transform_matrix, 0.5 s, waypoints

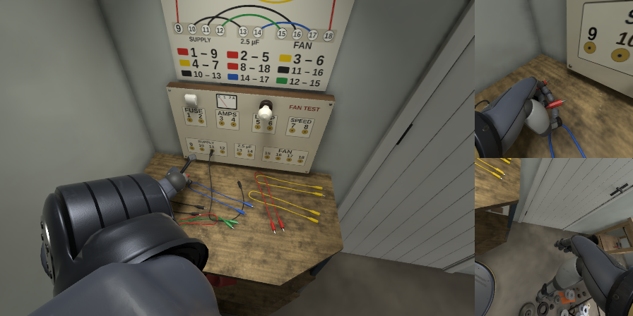R 360 -193 160, -14 -6 -99, 98 10 -14, 96, tips 15 -12 123, 21 106 124, 4 106 125, -13 107 122, -28 104 102. L 313 651 -3, 46 8 -88, 18 -98 1, 6, tips 18 -32 107, 18 -62 108, 6 -43 74, -10 -40 66, -21 -39 59. Base. Head 49 46. Camera 102 61 729, 46 53 -72, 76 -65 0
right matrix: -0.108 0.985 -0.137 0.360 0.993 0.101 -0.057 -0.193 -0.043 -0.142 -0.989 0.160; gripper: 0.096; thumb: 0.015 -0.012 0.123; index: 0.021 0.106 0.124; middle: 0.004 0.106 0.125; ring: -0.013 0.107 0.122; little: -0.028 0.104 0.102
left matrix: 0.870 0.180 0.460 0.313 0.162 -0.984 0.079 0.651 0.467 0.005 -0.884 -0.003; gripper: 0.006; thumb: 0.018 -0.032 0.107; index: 0.018 -0.062 0.108; middle: 0.006 -0.043 0.074; ring: -0.010 -0.040 0.066; little: -0.021 -0.039 0.059
base: 0.000 0.000 0.000
head: 0.860 0.799

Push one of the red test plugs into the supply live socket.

right matrix: -0.108 0.985 -0.137 0.360 0.993 0.101 -0.058 -0.193 -0.043 -0.142 -0.989 0.160
left matrix: 0.870 0.181 0.460 0.313 0.163 -0.984 0.079 0.651 0.466 0.006 -0.885 -0.005; gripper: 0.001; thumb: 0.018 -0.033 0.107; index: 0.018 -0.059 0.108; middle: 0.006 -0.044 0.075; ring: -0.010 -0.040 0.067; little: -0.021 -0.039 0.060
head: 0.857 0.798
